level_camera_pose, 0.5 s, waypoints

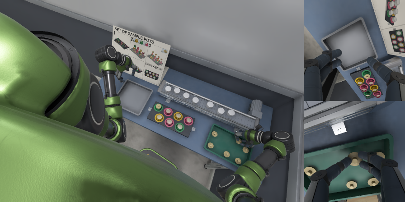R 526 882 152, 0 100 0, 79 0 -61, 14, tips 0 -15 144, 12 16 146, -12 18 146. L -147 725 503, 0 100 -1, 85 0 53, 53, tips 0 35 145, 12 -34 147, -12 -35 146. Base. Camera 928, 0 91 42, 100 0 0
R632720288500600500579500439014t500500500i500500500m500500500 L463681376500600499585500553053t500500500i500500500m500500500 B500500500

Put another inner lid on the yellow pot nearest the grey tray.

R609714295500600500579500439000t500505498i500495499m500496499 Li500499500m500499500
